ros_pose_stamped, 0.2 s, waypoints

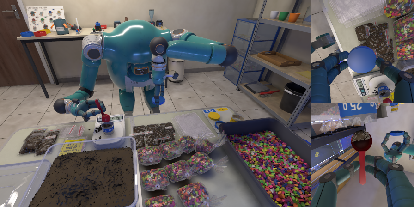R 423 -230 166, 57 80 17, -82 57 6, 8, tips 0 -13 144, 12 13 147, -12 12 146. L 406 33 172, 0 0 -100, 92 -38 0, 53, tips 0 35 146, 12 -35 146, -12 -35 147. Base. Camera 1019 -131 576, -80 19 -56, 24 97 -1
right_pose: {position: {x: 0.4230, y: -0.2299, z: 0.1665}, orientation: {x: -0.276, y: 0.580, z: 0.371, w: 0.670}}
right_gripper: {position: 0.0083}
right_thumb: {thumb_x: 0.0000, thumb_y: -0.0127, thumb_z: 0.1442}
right_index: {index_x: 0.0115, index_y: 0.0129, index_z: 0.1466}
right_middle: {middle_x: -0.0115, middle_y: 0.0125, middle_z: 0.1457}
left_pose: {position: {x: 0.4065, y: 0.0327, z: 0.1719}, orientation: {x: 0.832, y: 0.555, z: 0.001, w: 0.002}}
left_gripper: {position: 0.0532}
left_thumb: {thumb_x: 0.0000, thumb_y: 0.0354, thumb_z: 0.1456}
left_index: {index_x: 0.0115, index_y: -0.0345, index_z: 0.1461}
left_middle: {middle_x: -0.0115, middle_y: -0.0352, middle_z: 0.1467}
base: {forward: 0.0000, left: 0.0000, turn_left: 0.000}

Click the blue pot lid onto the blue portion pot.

right_pose: {position: {x: 0.4204, y: -0.2331, z: 0.1651}, orientation: {x: -0.265, y: 0.559, z: 0.382, w: 0.687}}
right_gripper: {position: 0.0000}
right_thumb: {thumb_x: 0.0000, thumb_y: 0.0096, thumb_z: 0.1324}
right_index: {index_x: 0.0115, index_y: -0.0052, index_z: 0.1384}
right_middle: {middle_x: -0.0115, middle_y: -0.0091, middle_z: 0.1350}
left_pose: {position: {x: 0.4066, y: 0.0327, z: 0.1719}, orientation: {x: 0.832, y: 0.555, z: 0.001, w: 0.002}}
left_gripper: {position: 0.0384}
left_thumb: {thumb_x: 0.0000, thumb_y: 0.0209, thumb_z: 0.1428}
left_index: {index_x: 0.0115, index_y: -0.0226, index_z: 0.1441}
left_middle: {middle_x: -0.0115, middle_y: -0.0239, middle_z: 0.1452}
base: {forward: -0.0001, left: 0.0000, turn_left: 0.000}
